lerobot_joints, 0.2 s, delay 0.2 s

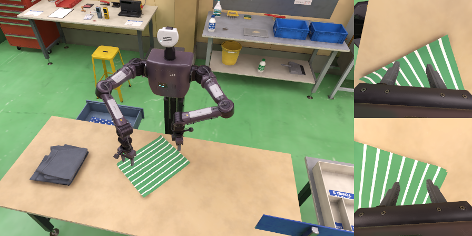R joints 93 27 -118 77 -63 4 -22, 570 -178 900, 8 -2 -100, -29 -96 0, 58. L joints 82 37 -104 114 -76 -14 96, 374 118 896, 0 0 -100, 94 34 0, 58. Torso joints 795. Base. Camera 1377 275 2217, -69 -12 -72, -18 98 1
{"right_j1.pos": 93.2, "right_j2.pos": 27.0, "right_j3.pos": -117.9, "right_j4.pos": 76.9, "right_j5.pos": -62.6, "right_j6.pos": 4.0, "right_j7.pos": -21.9, "right_grip.pos": 52, "left_j1.pos": 81.5, "left_j2.pos": 36.7, "left_j3.pos": -103.7, "left_j4.pos": 113.8, "left_j5.pos": -75.6, "left_j6.pos": -13.9, "left_j7.pos": 95.9, "left_grip.pos": 52, "t1.pos": 795.3, "forward.pos": 0.0, "left.pos": 0.0, "turn_left.pos": 0.0}

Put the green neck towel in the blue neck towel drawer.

{"right_j1.pos": 87.5, "right_j2.pos": 15.8, "right_j3.pos": -116.9, "right_j4.pos": 58.3, "right_j5.pos": -63.4, "right_j6.pos": 7.5, "right_j7.pos": -15.9, "right_grip.pos": 52, "left_j1.pos": 80.5, "left_j2.pos": 30.2, "left_j3.pos": -107.1, "left_j4.pos": 111.3, "left_j5.pos": -72.1, "left_j6.pos": -15.5, "left_j7.pos": 115.6, "left_grip.pos": 55, "t1.pos": 795.0, "forward.pos": -0.1, "left.pos": 0.1, "turn_left.pos": 0.0}
